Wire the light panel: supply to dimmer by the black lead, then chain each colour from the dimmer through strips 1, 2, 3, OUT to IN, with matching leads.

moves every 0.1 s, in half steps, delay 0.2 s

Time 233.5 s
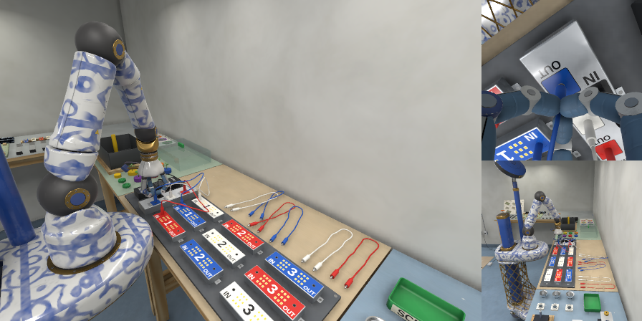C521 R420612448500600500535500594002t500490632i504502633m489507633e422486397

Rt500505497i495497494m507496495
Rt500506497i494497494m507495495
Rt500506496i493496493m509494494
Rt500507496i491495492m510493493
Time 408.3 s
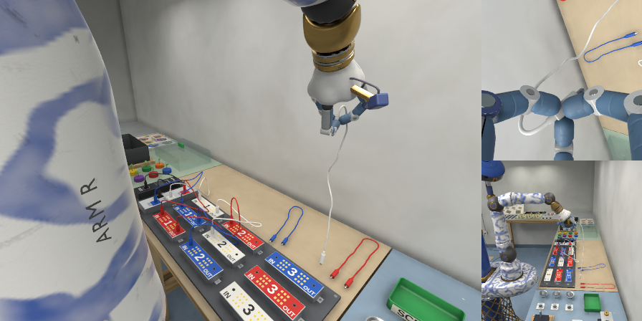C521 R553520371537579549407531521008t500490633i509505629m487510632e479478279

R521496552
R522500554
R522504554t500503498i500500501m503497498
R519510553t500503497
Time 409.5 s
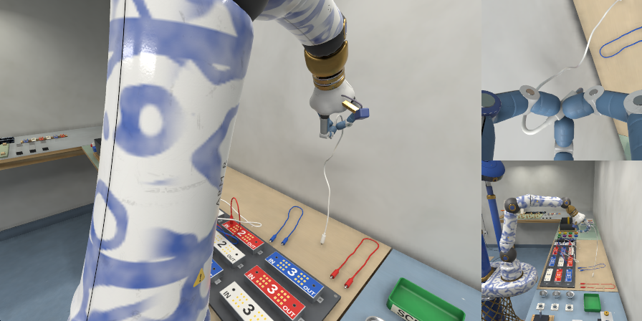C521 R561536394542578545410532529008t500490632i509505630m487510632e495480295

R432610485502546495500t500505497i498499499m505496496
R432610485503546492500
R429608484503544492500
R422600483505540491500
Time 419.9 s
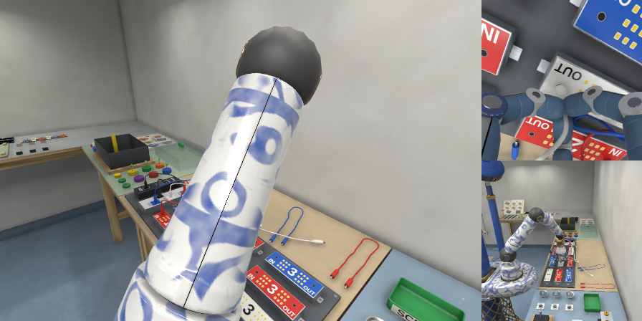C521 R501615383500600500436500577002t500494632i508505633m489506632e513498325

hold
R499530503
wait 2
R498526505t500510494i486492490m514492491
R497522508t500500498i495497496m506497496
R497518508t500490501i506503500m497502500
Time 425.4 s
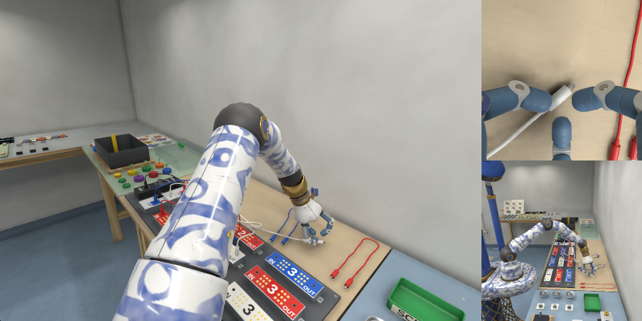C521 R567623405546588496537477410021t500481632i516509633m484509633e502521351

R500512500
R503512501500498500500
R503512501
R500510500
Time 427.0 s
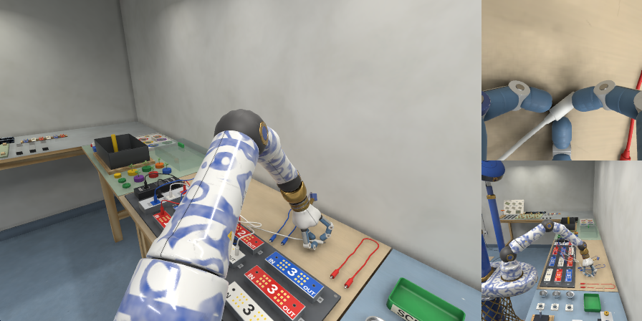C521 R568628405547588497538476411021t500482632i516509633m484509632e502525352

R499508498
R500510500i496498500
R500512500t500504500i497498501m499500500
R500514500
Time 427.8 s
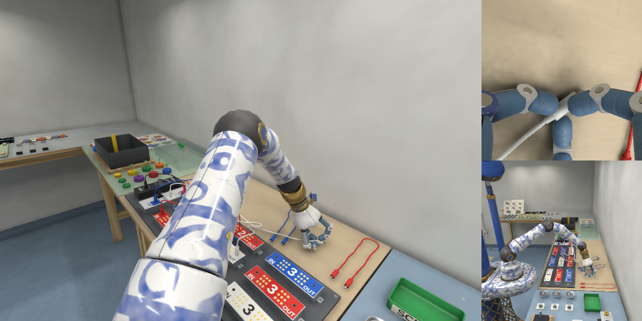C521 R568628405548588497538476410013t500487633i512507630m486508632e502525353

Rt500502499i500500501m501499499
Rt500504498i497498500m505497498
Rt500506496i495496498m508495495
R502516499
R502516499t500505497m506494495
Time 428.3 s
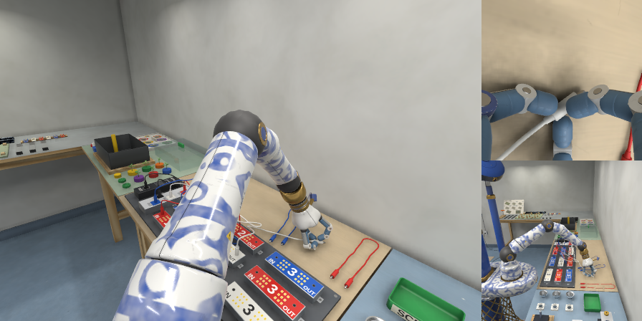C521 R568628405547588497538476411010t500488631i510507628m488508631e502525353

Ri498499502
Ri500500504
Ri501501505m506493495
hold
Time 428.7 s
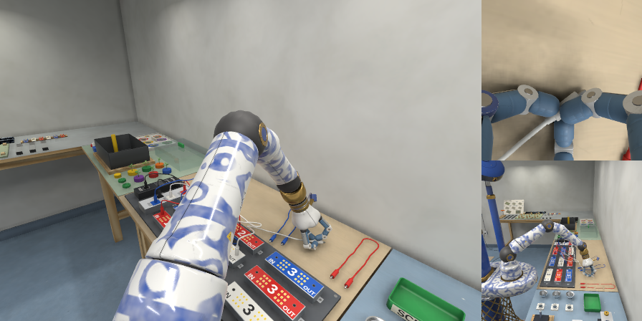C521 R568628405547588497538477410006t500489631i506504625m489509631e502525353

hold
R502512499
R502504499i503502506m505492495
R502494499i504502507
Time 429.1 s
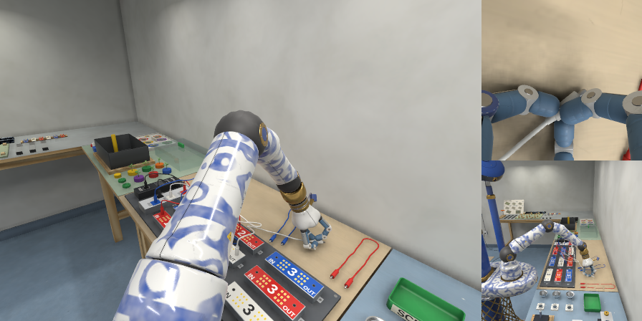C521 R568628405547588497538477410006t500489631i506504625m489509631e502525353

R502482499t500504497i504503507m504492495
R502472499t500503497i505503506m504493495
R500468500m503495496
R500472500t500503498i501501501m503496497
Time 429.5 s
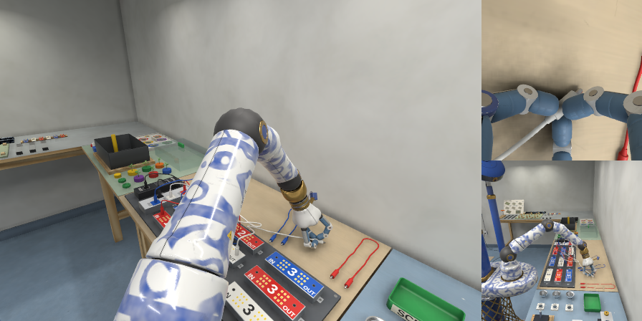C521 R568625405547588497538476411009t500488632i509506631m487507632e502523352

R500482500
R500492500i499499499
hold
hold
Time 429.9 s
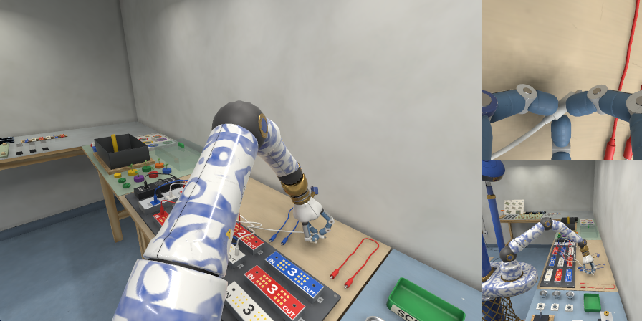C521 R568621405547588497538476410011t500488632i511507632m487507632e502521350

hold
R500480489490490502500
R499456478480478505500
R499430463470466507500m504497497
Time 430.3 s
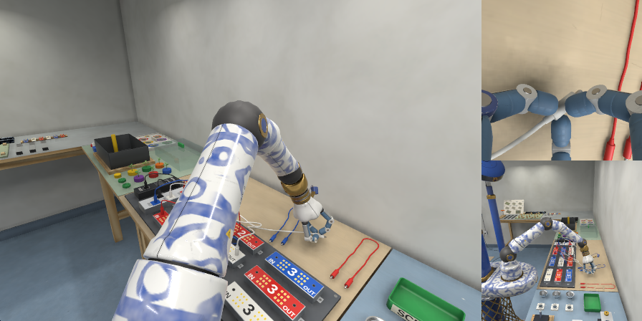C521 R568619404546588495542473414010t500488632i510506631m487507632e502520350

R497418449461458511500i499499499
R490424425454450514500i498499499m505497497
R488438405453446517500t500504497i497498498m505496496
R483452389452446520500
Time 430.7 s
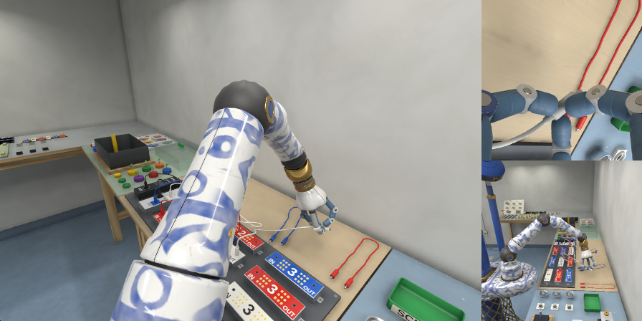C521 R567605394544589486565458436010t500488632i510506630m487507632e503509342

R482458383453446521500i499499499
R480464382453448523500
R477464381453448528500
R464470387452446530500
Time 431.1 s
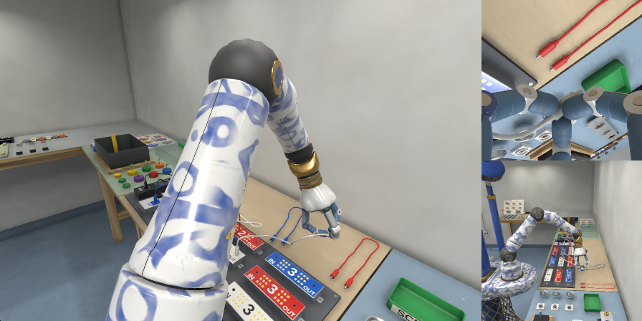C521 R563596370539588472587455481008t500488632i508505629m487507632e503497329

R447478397455446531500
R423488407456448533500
R407496415457450535500
R401500422457452537500
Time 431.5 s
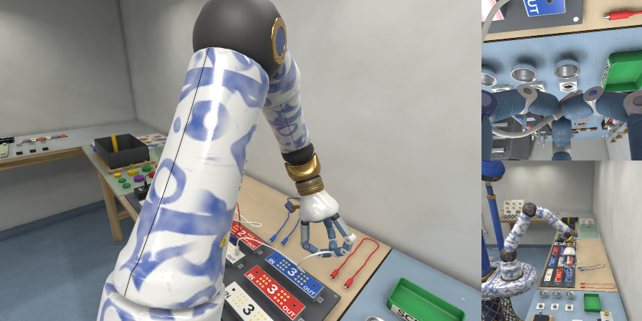C521 R552591348534585459593476528008t500488632i508505629m487507632e500489317

R399502427458452539500t500504498i501501501
R393506456459456536500
R387512492464458532500i499499500m506497497
R386518529468462526500
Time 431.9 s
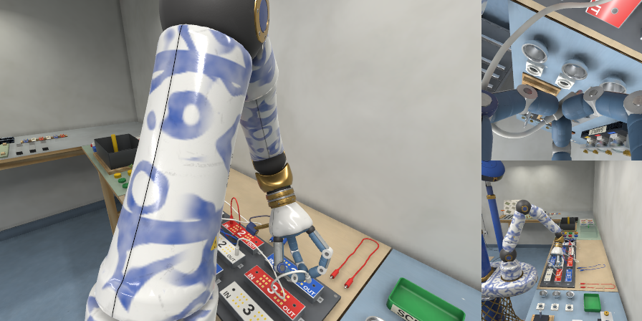C521 R531592334530579446579511561009t500488632i508505629m487507632e495485313

R391522551473466519500
R397534564479472516500
R406548569483478512500
R431562562490488507500
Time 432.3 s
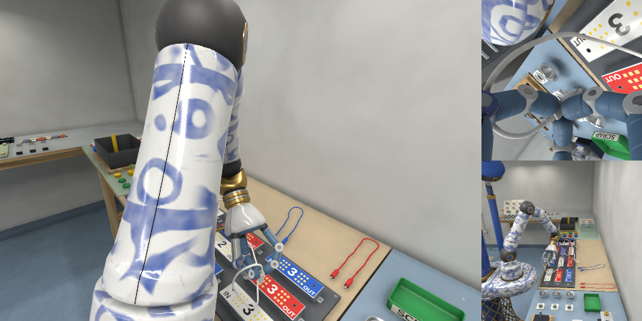C521 R509596343534572440558534574008t500488632i508504629m488508632e491492325

R455570551t500505497i498499500m506495496e497562571
R478564530e503548551
R493548510501502502500
R498528501
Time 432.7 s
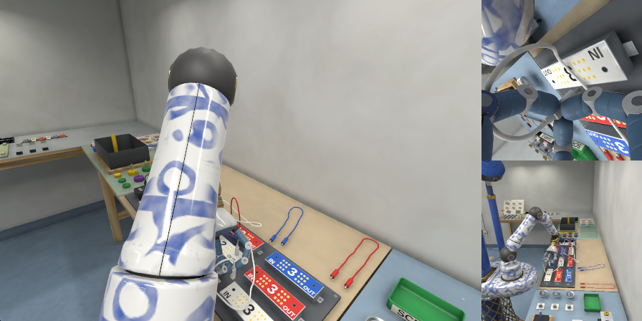C521 R499609354536570438553539575007t500488632i507504629m488508632e489504340

Ri500500501m505495497
Rt500504498i501500502m504496497
hold
Ri500500501
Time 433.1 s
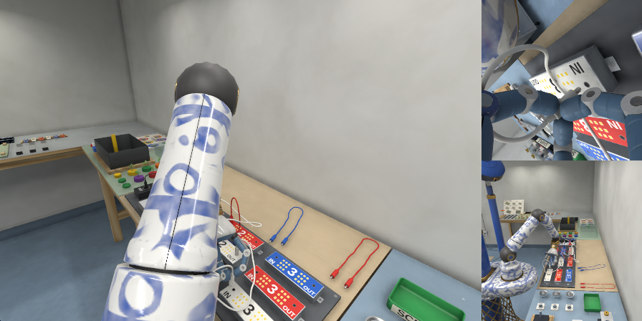C521 R499612354535570438554539575007t500488633i507504629m488508633e489506342

R500506500504496498500m505496497
R501512502506490495500
R502512499
R504510498
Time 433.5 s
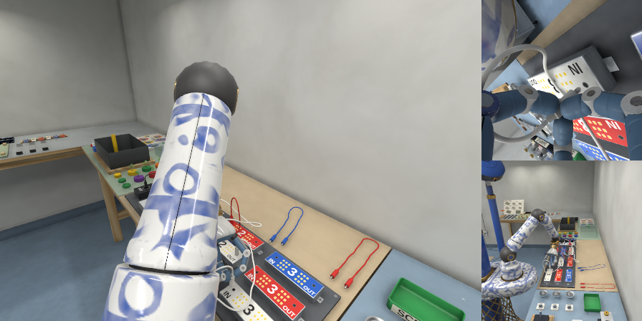C521 R499614354538571441552537577007t500488633i507504630m488508633e488506342

R507508497
R507506497
R507506497
R505506498503500501500
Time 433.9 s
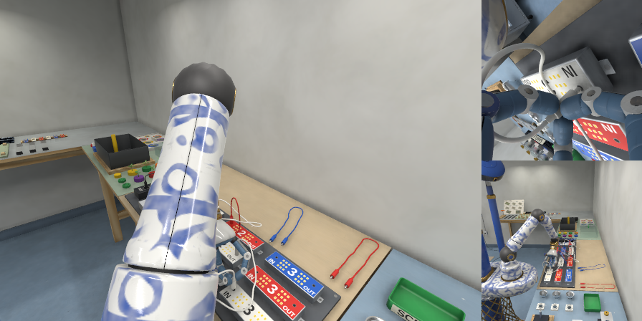C521 R500615354539571442551536578007t500488633i507504630m488508633e488506343

R504506498503500503500
R500506500506500504500
R498506501510500507500t500506497i499499500m506495496
R498504501512500508500t500506496i499499500m507495495
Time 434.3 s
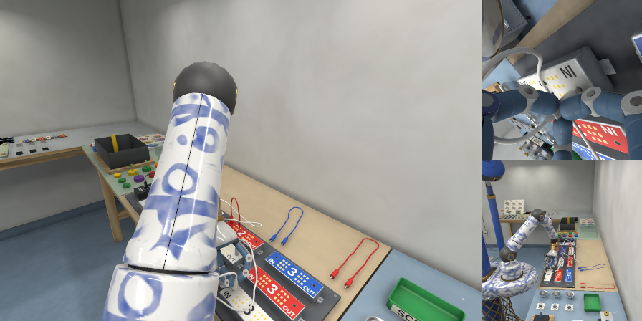C521 R501616353538573443550535579007t500488633i506504629m488508633e489506342

R500504500510500507500i498499500
hold
hold
R498502501
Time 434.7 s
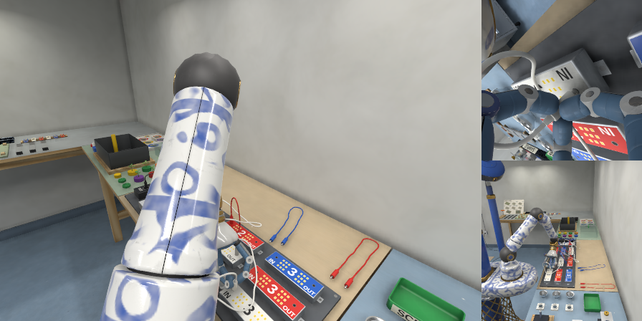C521 R500617354535578448549532581006t500488633i506503629m488508633e490503339

Rt500507495i498499499m509494494
R499502503503500503500t500508495i497498498m510493493
R497500503506500504500i496498498
R495502504507500506500
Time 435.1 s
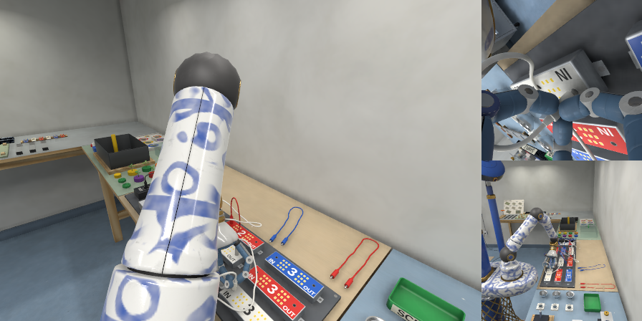C521 R500617354535578448549532581006t500488633i505503628m488508633e490503339

R494504507507500506500t500509494
hold
R498506501
R500508500
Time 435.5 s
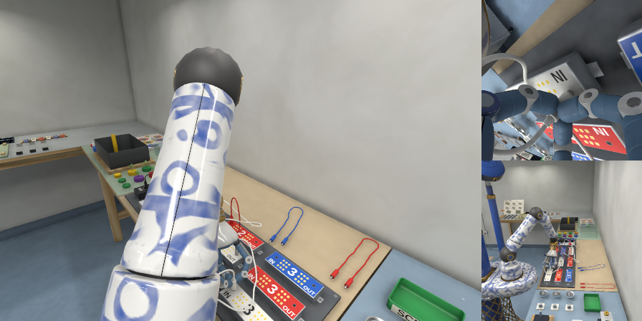C521 R499617355532581452548530582005t500488634i504503628m488508633e491501338

hold
R500506500
hold
hold
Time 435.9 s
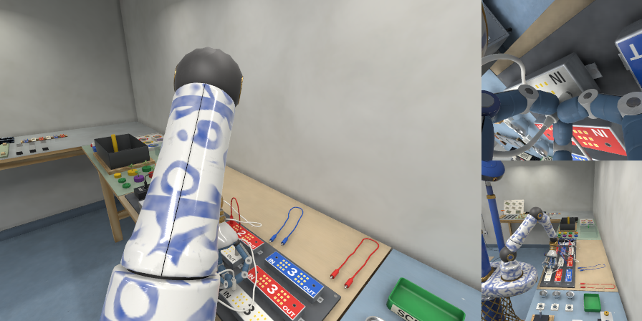C521 R499618355532581452548530582005t500488634i504503628m488508633e491502338

R500502500
R500498500503500503500t500505496i501500501m507495495
R502490499521500512500t500498498i508504504m501499498
R503478497539500524500t500493500i512507505m496501499
R506474493550500532500t500492500i511506504m495501499
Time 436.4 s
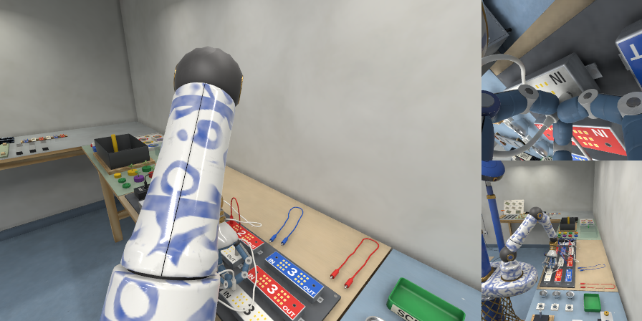C521 R499618355531583453547529583005t500488633i504503628m488508633e492499335

R507476492551500536500t500493500i507504502m495502500
R508486494548500533500
R506492495541500528500t500505499i497498500m503499500
R505496498525500517500t500507500i495497500m504498500
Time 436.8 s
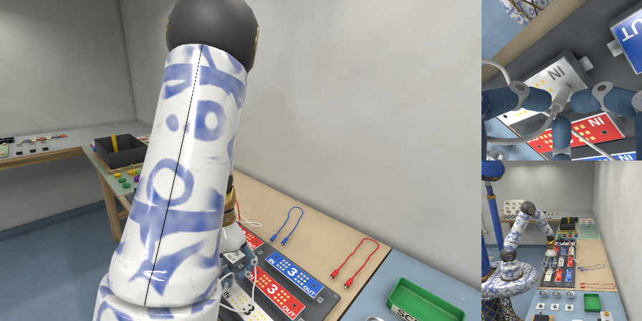C521 R500614354510598485543509590023t500480633i516509633m483510632e496486313

Rm504497500
Rt500504500i495497500m504497500
Rt500504500i495497500m504497500
Rt500504500i495497500m504498500
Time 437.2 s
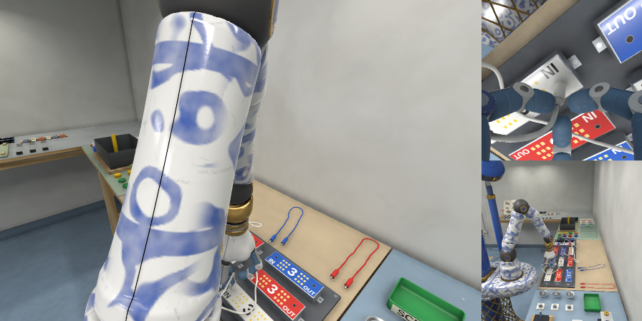C521 R500613354500600500542500591013t500486633i512507633m487508633e498484308

Rt500505500i495497500m505498500
Rt500505500i495497500m505498500
Rt500500499i495497500m505497500
Rt500503498i496498497m504497497
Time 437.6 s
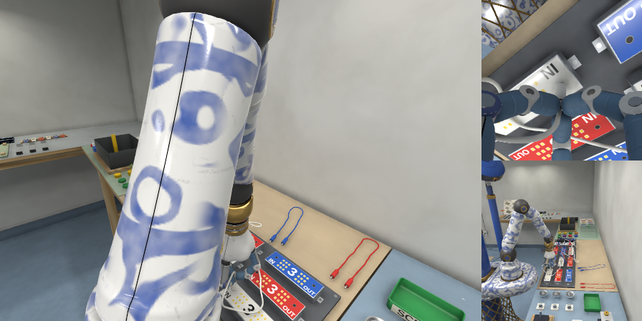C521 R500613354500600500542500591002t500491633i507504633m491505633e498484308

R500504500t500505496i494496494m506496495
R500508500t500506497i494497495
R500512500t500506497i493497495
R500520500i493496495m507496495
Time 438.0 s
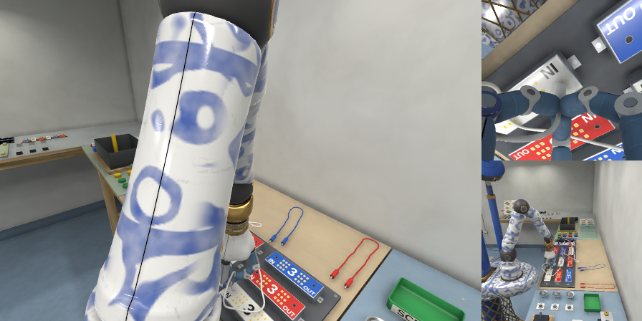C521 R500613354500600500542500591001t500491633i506503633m492505633e498484308

R500526500t500507497i492495494m508495495
R500524500t500507496i491495493m509495494
R500528500
R502528499t500508496i489494493m510494494
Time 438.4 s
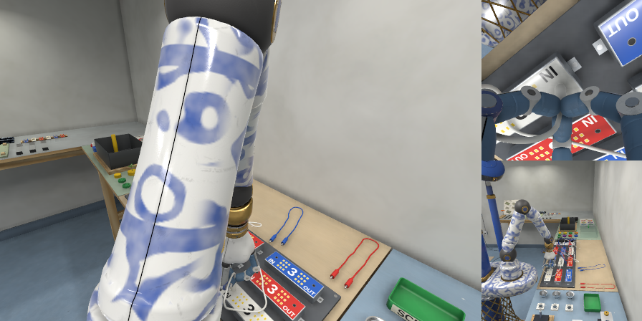C521 R500615354500600500542500591002t500491633i507503633m491505632e499485310

R503530501t500509496i488494493m511493493
R503530501
Rt500510496i487493493m513492493
Rt500511496i486492492m513492493
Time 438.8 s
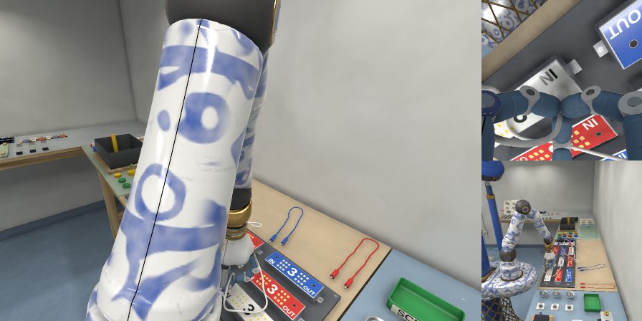C521 R500616354501600500542499591003t500490631i507504631m491506631e499485311

Rm514492492
R502528499t500511495m514492492
R502522499t500505498i491496495m509495495
R504516498t500496501i502502500m499501500
R504512498t500490502i510506502m493505502
R502508499t500488503i511508503m491506503
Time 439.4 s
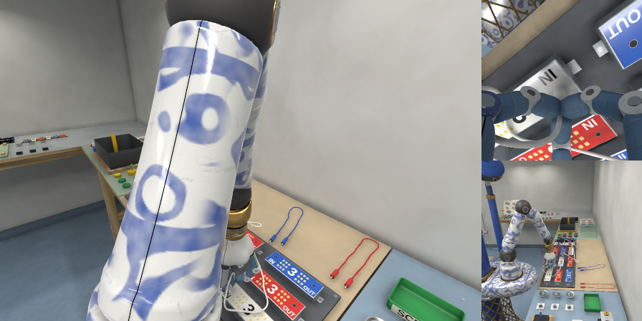C521 R500616355501600500542499591002t500491630i507503630m491505630e499485311

R501504497t500487504i513509504m490507504
R501502497t500488505i505504501m494503502
R500498500t500496502i501501500m499501500
R500490500t500503500i498498500m502499500
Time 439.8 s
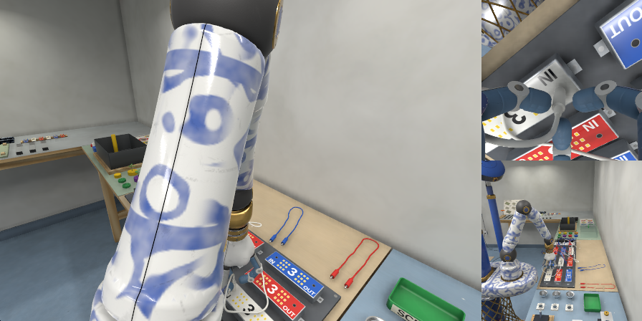C521 R500617354500600500542500591028t500478632i519511633m482511633e499485311

R497478503t500506499i498498499m503498499
R493466510t500504500i499499500m501499500
R489454518t500502499i498499499m502499499
R484448523t500503498i494497497m505497497
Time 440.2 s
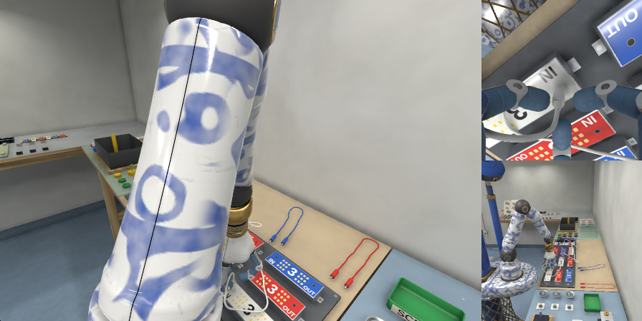C521 R500613355500600500542500591022t500481632i517510632m484510632e498484308

R483440525t500499500i499500500m500500501
R485436524t500499501i501501501m499501501
R490446516
R495462509
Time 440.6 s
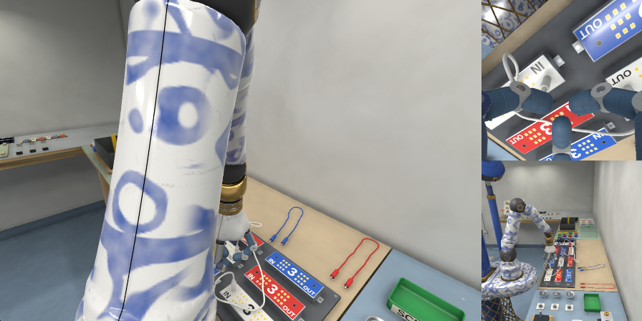C521 R496600360501600500542500591019t500482632i515509631m485509632e493481302

R497480503
hold
R500500500501500502500
hold
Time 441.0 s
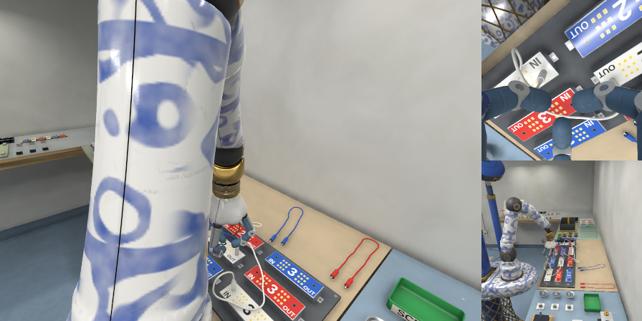C521 R495595361500600500542500591021t500481632i516509632m484510632e491480299

hold
R526498504497484503500
R554498508494466507500
R588496515492448512500
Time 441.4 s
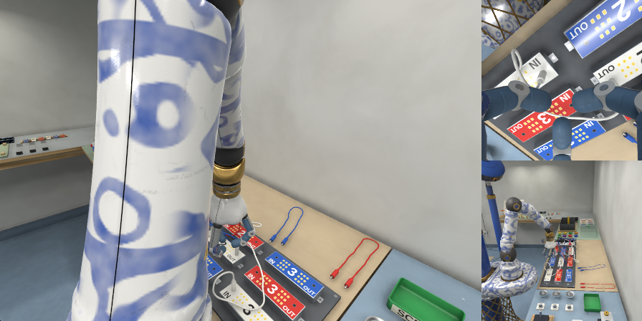C521 R497595361499600500539501592021t500481633i516509632m484510632e492480299

R609494519492434517500
R625492520492424521500
R633496521494420525500
R633502521497418528500
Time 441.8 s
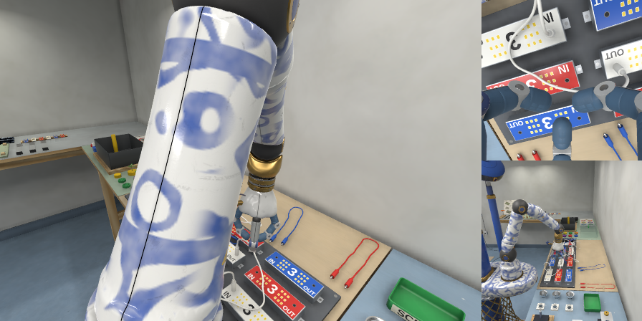C521 R518594364489599491495509599021t500481633i516509632m484510632e506485306

R630512520500418529500
R626534522503418531500
R621556525506420532500
R619566525509420535500
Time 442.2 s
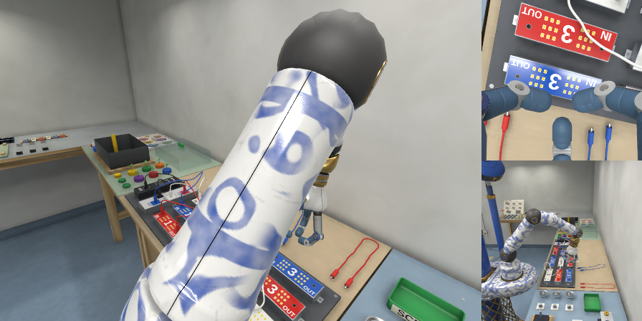C521 R548598369475594478434501575021t500481633i516509632m484510632e529501315

R614570523509424535500
R589582517509442529500
R554588513506462517500
R523576507503480507500
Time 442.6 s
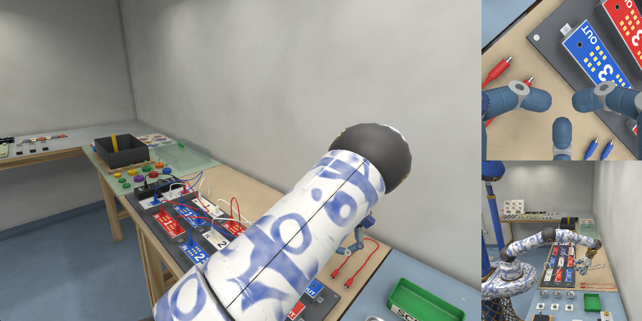C521 R567611372466589469411480541021t500481633i516509632m484510632e546531326

R506556504
R499530503
hold
R499500503
